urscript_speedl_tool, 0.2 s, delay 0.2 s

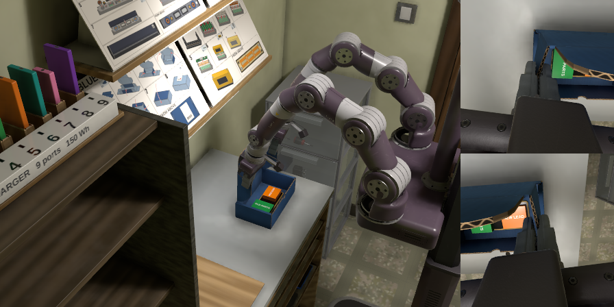R 152 1170 1572, -19 98 8, 36 0 93, 7. L 50 1169 1383, -17 98 12, 58 0 82, 6. Base. Camera 1347, 0 60 80, 100 1 0

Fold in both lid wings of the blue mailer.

speedl(in_tool([0.007, 0.012, -0.005, 0.07, -0.01, -0.28]), a=5) # right
rq_move(200) # right
speedl(in_tool([0.005, -0.010, -0.001, -0.04, -0.01, 0.26]), a=5) # left
rq_move(200) # left
set_base([0.000, 0.000, 0.00])
